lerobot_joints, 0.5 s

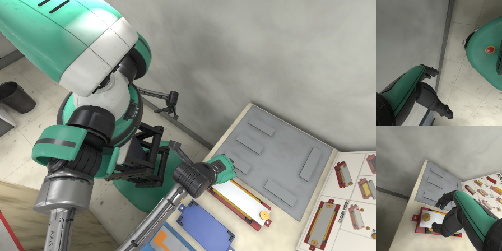R joints 125 75 -108 132 89 -55 17, 429 -161 979, 0 0 -100, 74 67 0, 42, tips 12 18 124, 24 74 125, 7 77 125, -10 41 59, -22 41 54. L joints -34 9 5 121 -7 -98 24, 96 308 605, -80 -2 -60, -51 -51 69, 96, tips 15 12 123, 21 -106 124, 4 -106 125, -13 -107 122, -28 -104 102. Torso joints 213. Base. Camera 385 -340 1574, -10 50 -86, 99 13 -4
{"right_j1.pos": 125.1, "right_j2.pos": 75.2, "right_j3.pos": -108.2, "right_j4.pos": 131.7, "right_j5.pos": 89.4, "right_j6.pos": -54.9, "right_j7.pos": 16.7, "right_grip.pos": 44, "right_thumb_x.pos": 12.1, "right_thumb_y.pos": 17.9, "right_thumb_z.pos": 124.0, "right_index_x.pos": 23.9, "right_index_y.pos": 73.9, "right_index_z.pos": 125.3, "right_middle_x.pos": 6.9, "right_middle_y.pos": 76.8, "right_middle_z.pos": 125.3, "right_ring_x.pos": -9.9, "right_ring_y.pos": 41.2, "right_ring_z.pos": 59.0, "right_little_x.pos": -22.0, "right_little_y.pos": 40.6, "right_little_z.pos": 53.6, "left_j1.pos": -34.2, "left_j2.pos": 9.3, "left_j3.pos": 4.6, "left_j4.pos": 120.8, "left_j5.pos": -6.7, "left_j6.pos": -97.8, "left_j7.pos": 24.2, "left_grip.pos": 100, "left_thumb_x.pos": 15.1, "left_thumb_y.pos": 12.0, "left_thumb_z.pos": 123.1, "left_index_x.pos": 21.1, "left_index_y.pos": -105.7, "left_index_z.pos": 124.2, "left_middle_x.pos": 4.0, "left_middle_y.pos": -106.2, "left_middle_z.pos": 125.3, "left_ring_x.pos": -12.5, "left_ring_y.pos": -106.9, "left_ring_z.pos": 121.5, "left_little_x.pos": -28.1, "left_little_y.pos": -104.4, "left_little_z.pos": 102.2, "t1.pos": 212.8, "forward.pos": 0.0, "left.pos": 0.0, "turn_left.pos": 0.0}

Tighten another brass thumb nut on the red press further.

{"right_j1.pos": 135.1, "right_j2.pos": 74.1, "right_j3.pos": -106.9, "right_j4.pos": 126.2, "right_j5.pos": 91.6, "right_j6.pos": -65.0, "right_j7.pos": 28.2, "right_grip.pos": 62, "right_thumb_x.pos": 14.1, "right_thumb_y.pos": 9.1, "right_thumb_z.pos": 124.7, "right_index_x.pos": 23.9, "right_index_y.pos": 83.9, "right_index_z.pos": 125.5, "right_middle_x.pos": 5.9, "right_middle_y.pos": 84.0, "right_middle_z.pos": 125.5, "right_ring_x.pos": -9.9, "right_ring_y.pos": 40.7, "right_ring_z.pos": 65.0, "right_little_x.pos": -21.4, "right_little_y.pos": 39.4, "right_little_z.pos": 59.0, "left_j1.pos": -34.2, "left_j2.pos": 9.3, "left_j3.pos": 4.7, "left_j4.pos": 120.9, "left_j5.pos": -6.7, "left_j6.pos": -97.8, "left_j7.pos": 24.2, "left_grip.pos": 100, "left_thumb_x.pos": 15.0, "left_thumb_y.pos": 12.0, "left_thumb_z.pos": 123.1, "left_index_x.pos": 21.1, "left_index_y.pos": -105.6, "left_index_z.pos": 124.2, "left_middle_x.pos": 4.0, "left_middle_y.pos": -106.2, "left_middle_z.pos": 125.3, "left_ring_x.pos": -12.6, "left_ring_y.pos": -106.9, "left_ring_z.pos": 121.5, "left_little_x.pos": -28.1, "left_little_y.pos": -104.4, "left_little_z.pos": 102.2, "t1.pos": 212.5, "forward.pos": 0.0, "left.pos": -0.1, "turn_left.pos": 0.0}
